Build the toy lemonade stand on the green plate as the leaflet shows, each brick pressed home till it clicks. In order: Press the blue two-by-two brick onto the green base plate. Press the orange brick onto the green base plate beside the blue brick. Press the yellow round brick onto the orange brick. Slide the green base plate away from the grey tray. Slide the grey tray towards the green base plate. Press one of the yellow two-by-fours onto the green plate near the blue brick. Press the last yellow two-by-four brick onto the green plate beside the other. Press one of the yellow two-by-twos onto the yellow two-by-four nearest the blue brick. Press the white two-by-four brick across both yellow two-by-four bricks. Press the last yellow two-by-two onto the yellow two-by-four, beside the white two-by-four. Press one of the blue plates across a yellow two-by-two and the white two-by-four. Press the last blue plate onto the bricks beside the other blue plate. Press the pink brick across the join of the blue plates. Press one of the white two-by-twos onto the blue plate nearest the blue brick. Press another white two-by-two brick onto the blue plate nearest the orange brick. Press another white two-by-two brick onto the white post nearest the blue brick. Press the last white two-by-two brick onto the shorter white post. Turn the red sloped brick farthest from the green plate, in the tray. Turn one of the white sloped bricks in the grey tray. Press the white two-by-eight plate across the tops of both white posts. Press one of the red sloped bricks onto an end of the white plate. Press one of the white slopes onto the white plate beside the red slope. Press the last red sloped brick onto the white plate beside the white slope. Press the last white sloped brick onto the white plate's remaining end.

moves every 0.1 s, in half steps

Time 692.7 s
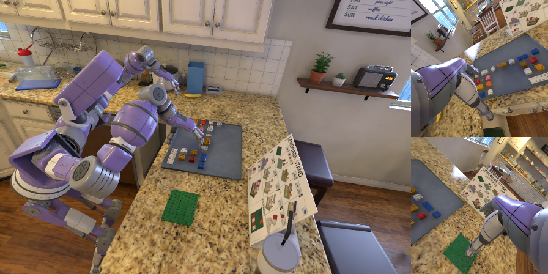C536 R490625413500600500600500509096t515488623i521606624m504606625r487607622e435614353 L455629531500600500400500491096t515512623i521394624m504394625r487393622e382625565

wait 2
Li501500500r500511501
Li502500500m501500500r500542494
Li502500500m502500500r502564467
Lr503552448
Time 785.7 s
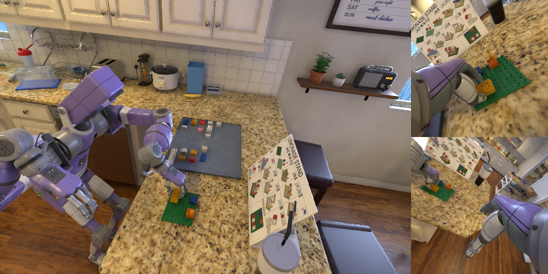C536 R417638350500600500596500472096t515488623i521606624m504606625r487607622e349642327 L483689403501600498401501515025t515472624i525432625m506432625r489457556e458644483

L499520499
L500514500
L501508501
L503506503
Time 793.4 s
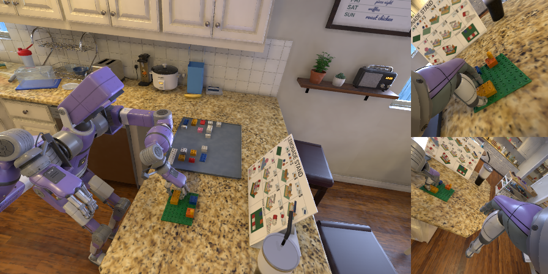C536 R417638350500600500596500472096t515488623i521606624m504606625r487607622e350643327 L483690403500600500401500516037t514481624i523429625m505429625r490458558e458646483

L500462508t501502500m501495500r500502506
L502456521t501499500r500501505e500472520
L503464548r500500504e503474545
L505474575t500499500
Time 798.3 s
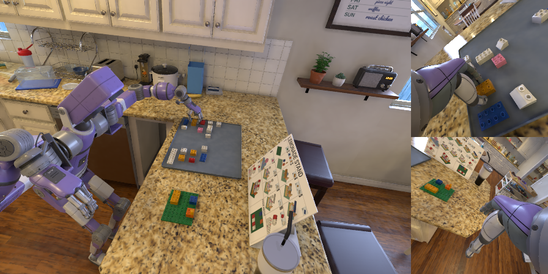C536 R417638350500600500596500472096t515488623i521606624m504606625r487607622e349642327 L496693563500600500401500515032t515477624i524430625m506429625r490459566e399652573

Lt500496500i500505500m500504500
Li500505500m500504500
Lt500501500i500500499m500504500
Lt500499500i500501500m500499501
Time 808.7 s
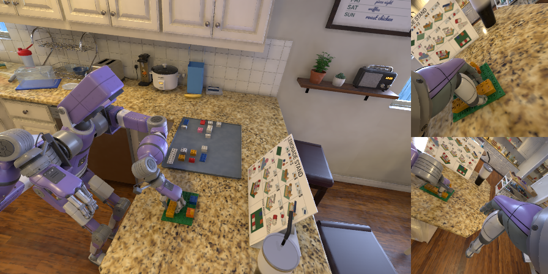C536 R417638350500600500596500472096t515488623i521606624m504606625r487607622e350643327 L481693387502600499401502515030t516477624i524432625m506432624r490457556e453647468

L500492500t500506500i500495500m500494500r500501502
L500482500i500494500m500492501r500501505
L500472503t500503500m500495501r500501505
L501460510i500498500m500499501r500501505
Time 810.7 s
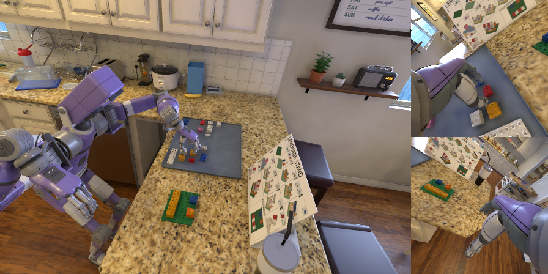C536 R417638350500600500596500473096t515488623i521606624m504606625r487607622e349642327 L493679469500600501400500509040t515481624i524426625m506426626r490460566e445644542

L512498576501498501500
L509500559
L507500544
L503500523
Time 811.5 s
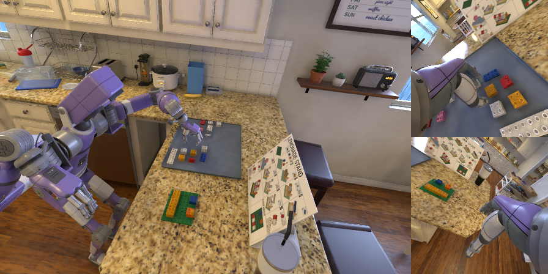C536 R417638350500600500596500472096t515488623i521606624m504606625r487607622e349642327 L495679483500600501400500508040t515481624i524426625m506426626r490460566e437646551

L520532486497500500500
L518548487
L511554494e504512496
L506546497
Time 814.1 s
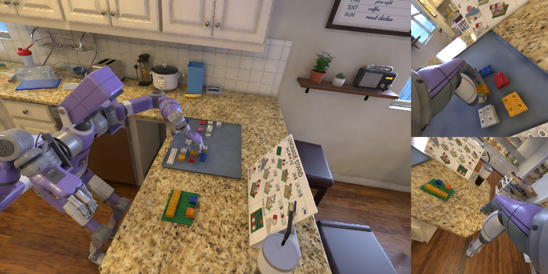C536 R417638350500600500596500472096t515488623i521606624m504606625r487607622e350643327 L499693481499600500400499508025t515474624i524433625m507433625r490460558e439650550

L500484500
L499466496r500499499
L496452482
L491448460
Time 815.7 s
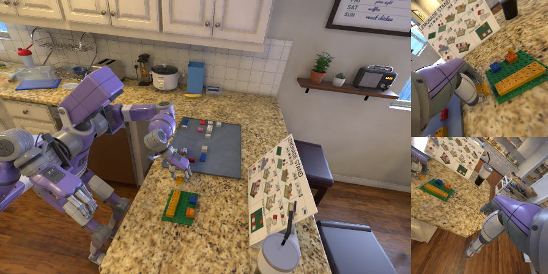C536 R417638350500600500596500472096t515488623i521606624m504606625r487607622e350643327 L485683417501600499401501513025t515474624i524434625m507433625r490457556e459642496

L488504443
L491504460499502499500
L496502479
L499502493t506463484
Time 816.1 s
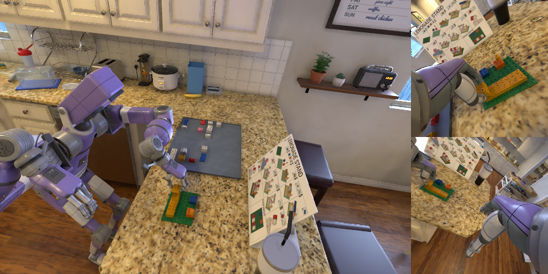C536 R417638349500600500596500472096t515488623i521606624m504606625r487607622e350643327 L483683407502600499401502514025t515474624i524434625m507433625r490457556e458642487

hold
hold
L499506499
L500514497500498503500
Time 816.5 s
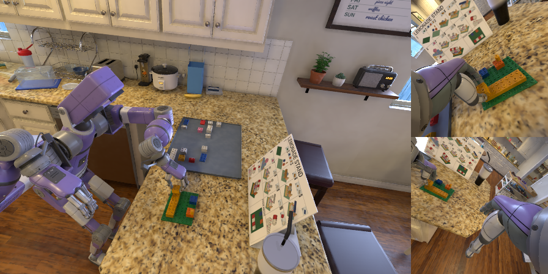C536 R417638350500600500596500472096t515488623i521606624m504606625r487607622e350643327 L483684407502600499401502514025t516474624i524433625m507434625r490457556e458643487

L500516497
L500514500
L501510501
hold
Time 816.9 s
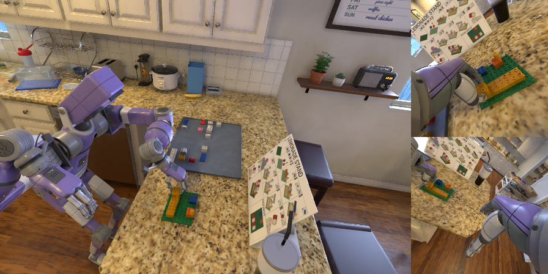C536 R417638350500600500596500472096t515488623i521606624m504606625r487607622e350643327 L483686407501600499401501513025t516474624i524433625m507434625r490457556e458644487

hold
L504504501
hold
L504506501t503462484
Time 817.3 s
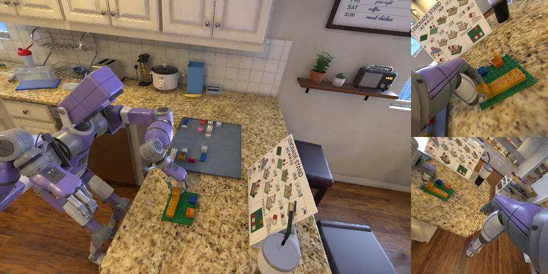C536 R417638350500600500596500472096t515488623i521606624m504606625r487607622e350643327 L483687407501600499401501513025t516474624i524433625m507434625r490457556e458644487

L501510501
L500516500
L500520500e500500500
L500526500e500502500
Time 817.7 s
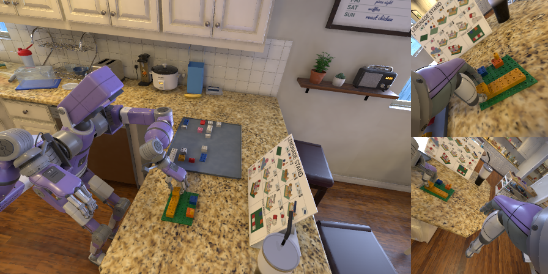C536 R417638350500600500596500472096t515488623i521606624m504606625r487607622e350643327 L483687407501600498401502513025t515474624i524433625m507434625r490457556e458644487

L501530501e501512501
L500534503
hold
hold
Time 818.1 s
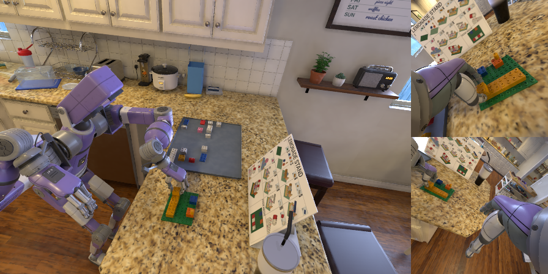C536 R416638350500600500596500472096t515488623i521606624m504606625r487607622e349643327 L483687407502600497401502513025t515474624i524434625m507434625r490457556e458644487

L499518501
L499506501
L500504500
hold
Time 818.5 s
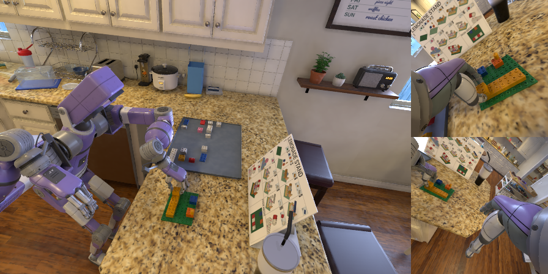C536 R417638350500600500596500472096t515488623i521606624m504606625r487607622e350643327 L483687407501600498401501513025t515474624i524434625m507434625r490457556e458644487

hold
L500504503
L500502503501502501500
hold
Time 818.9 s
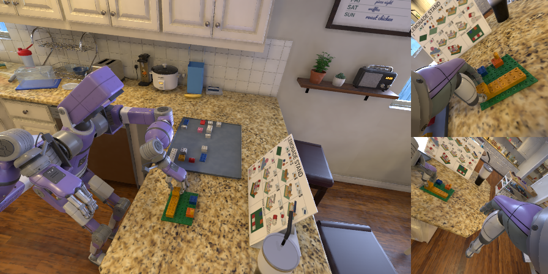C536 R417638350500600500596500472096t515488623i521606624m504606625r487607622e350643327 L483687407500600499401501514025t515474624i524434625m507434625r490457556e458644487

L499502501
L499504501
L501504501
hold
L501506501500500500500
L501510501
L500514500
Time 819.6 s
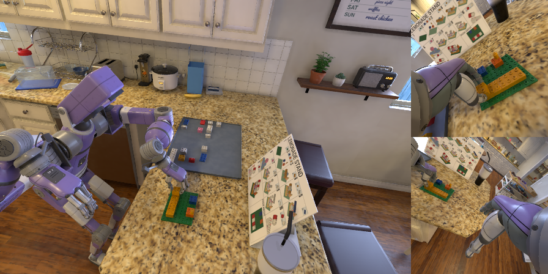C536 R417638350500600500596500472096t515488623i521606624m504606625r487607622e350643327 L483687407501600499401501514025t515474624i524434625m507434625r490457556e458644487

L500518500
L501522501
L501522501
L501524501
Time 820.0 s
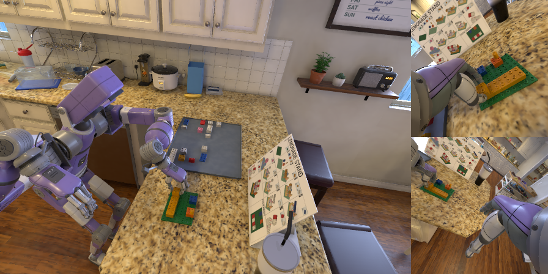C536 R417638350500600500596500472096t515488623i521606624m504606625r487607622e350643327 L483688407501600498401501514025t515474624i524434625m507434625r490457556e458645487

hold
L501524501
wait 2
L501514501t502480494i499510498m499510497
L501506501t500501500i500501500m500501500
L500504500i500499500m500499500
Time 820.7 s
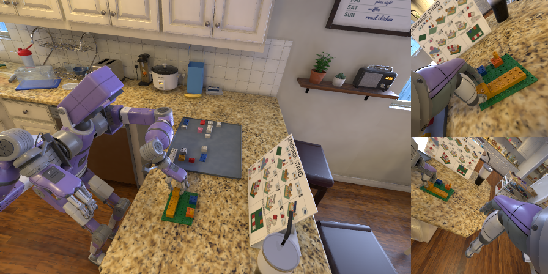C536 R417638350500600500596500472096t515488623i521606624m504606625r487607622e350643327 L483688407501600498401501514026t515475624i524434625m507434625r490457556e458645487

L500502500t500501500i500498500m500498500
L499498501t500501500i500498500m500498500
L500492500t500501500i500497500m500497500
L500482500t500506500i500493500m500493500r500501504
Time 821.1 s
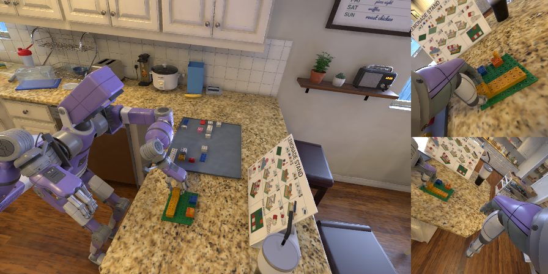C536 R417638350500600500596500472096t515488623i521606624m504606625r487607622e350643327 L483687407500600499401501514032t515478624i524431625m507431625r490457556e458645487

L500472500t500504500m500495500r500501505
L503462508i500497500r500501505e499472510
L506458523m499499500r500501505
L513464549t500499500r500501505
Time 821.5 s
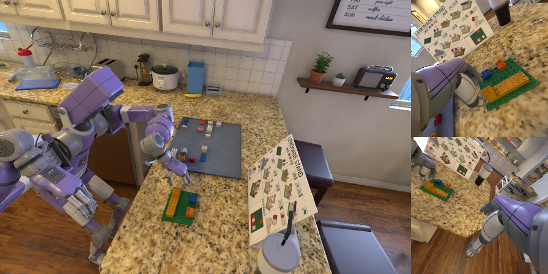C536 R417638349500600500596500472096t515488623i521606624m504606625r487607622e350643327 L484680409501600499401501514041t515482624i524426625m507426625r490459562e458640489

L520478576r500501504
L526490596
L527500606e492504602
L526502605501502501500
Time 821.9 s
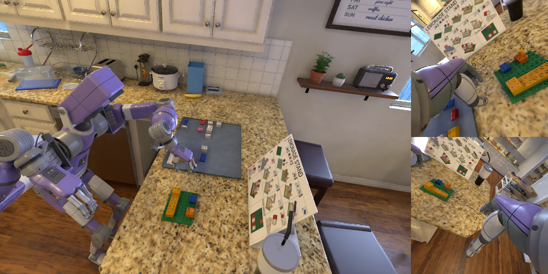C536 R417638350500600500596500473096t515488623i521606624m504606625r487607622e350643327 L489677429501600499401501514040t515481624i524426625m506425625r490460566e457640508

L526502605
L527504609
L527502606
L527502609e464508585
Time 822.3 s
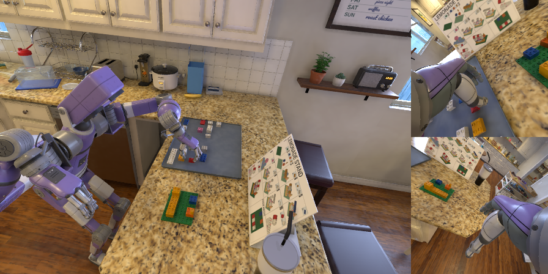C536 R417638350500600500596500473096t515488623i521606624m504606625r487607622e349643327 L495677452500600499401501515040t515481624i524426625m506425625r490460566e452643529

L526502607e457506581
L526502605501502501500e456508572
L527502606e454512567
L527502606e452512560
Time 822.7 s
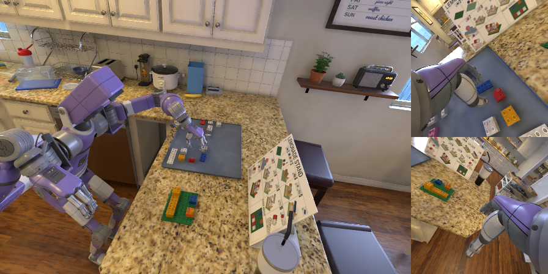C536 R417638350500600500596500472096t515488623i521606624m504606625r487607622e350643327 L501678476500600500401500516040t515481624i524426625m506425625r490460566e442645545

L529502607e452510554
L526502605e456510544
L529502607e459508541
L527502606e462506533
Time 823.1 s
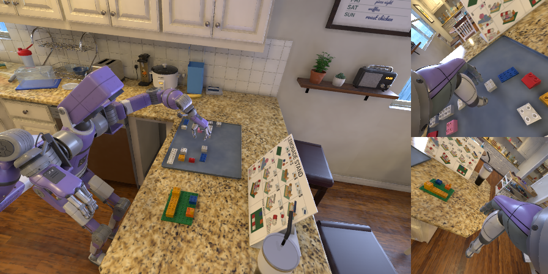C536 R417638350500600500596500472096t515488623i521606624m504606625r487607622e350643327 L507678500500600500401500516040t515481624i524426625m506425625r490460566e432647556

L527502606e466504528
L527502606501502501500
L526504607
L526504602501500499500
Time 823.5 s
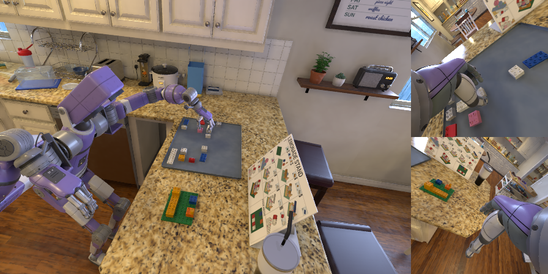C536 R417638350500600500596500472096t515488623i521606624m504606625r487607622e349643327 L513679523499600500402499517040t515481624i524426625m506425625r490460566e426649561

L526502599
L522500586
L519502575
L514502557
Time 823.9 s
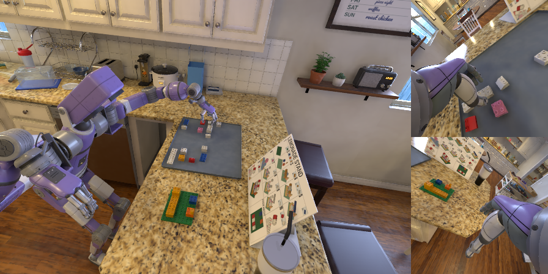C536 R417638350500600500596500472096t515488623i521606624m504606625r487607622e349643327 L518679542499600500401499517040t515481624i524426625m506425625r490460566e425649562

L512500542
L506500523
L501500507
hold
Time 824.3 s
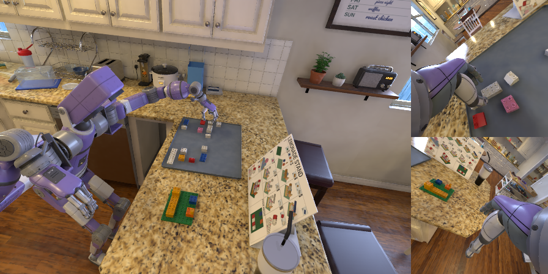C536 R417638350500600500596500472096t515488623i521606624m504606625r487607622e349643327 L520679548499600500401499517040t515481624i524426625m506425625r490460566e425649561

hold
L508516491
L515534484
L515546484
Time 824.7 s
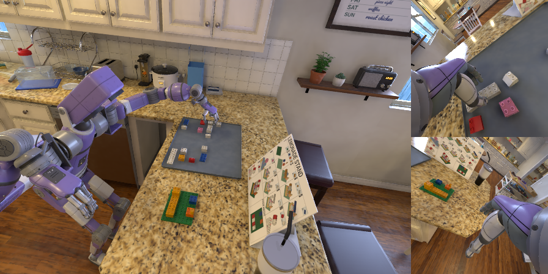C536 R417638350500600500596500472096t515488623i521606624m504606625r487607622e349643327 L522684546499600501401499517040t515481624i524426625m506425625r490460566e426650561

L510552490
L504548496
L500534500e496500504
L500518500
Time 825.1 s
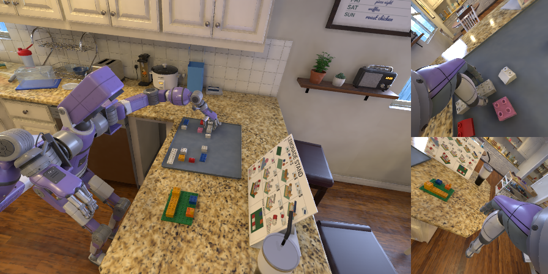C536 R417638350500600500596500472096t515488623i521606624m504606625r487607622e350643327 L523693545499600501401499517040t515481624i524426625m506425625r490460566e426652561

hold
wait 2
Lt500495500i500505500m500505500
hold
Li500505500m500505500
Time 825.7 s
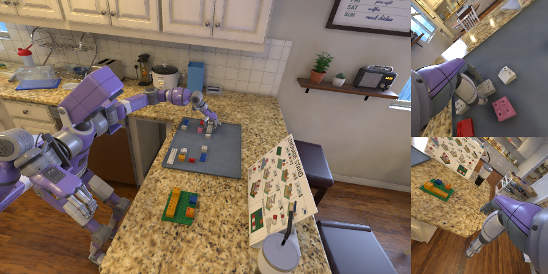C536 R417638350500600500596500472096t515488623i521606624m504606625r487607622e350643327 L523693545500600501401499517033t515477624i524429625m506429625r490460566e426652561

Lt500496500i500505500m500505500
Lt500496500i500505500m500505500
Lt500501500i499500500m500502500
Lt501486496i499506498m500505497r500500499
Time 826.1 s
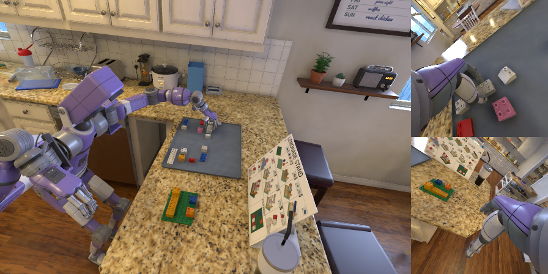C536 R417638350500600500596500472096t515488623i521606624m504606625r487607622e350643327 L523693545500600501401499517029t515477625i524432626m506432626r490460566e426652561

Lt503471490i498513496m500512495r500500497
Lt504461484i498519494m499517493
Lm499517493r500500497
Li497520493m499518492r500500497
